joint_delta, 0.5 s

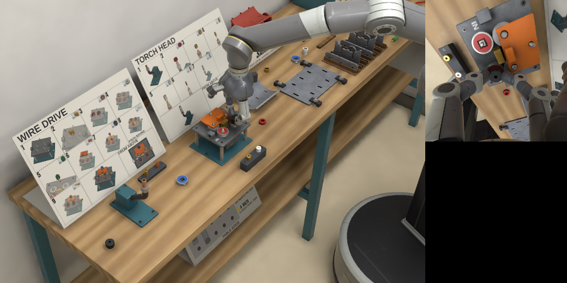R joints 5 58 -37 70 13 72 29, 676 -308 978, 0 -5 -100, -5 -100 5, 19, tips 0 -23 175, 30 115 164, 0 19 177, -30 116 164. Torso joints 838. Base. Camera 1447 955 2221, -35 -65 -68, -88 48 0

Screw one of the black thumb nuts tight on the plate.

R474534430478544556761484t500520492i500485509m500471487r500485510 B500500500
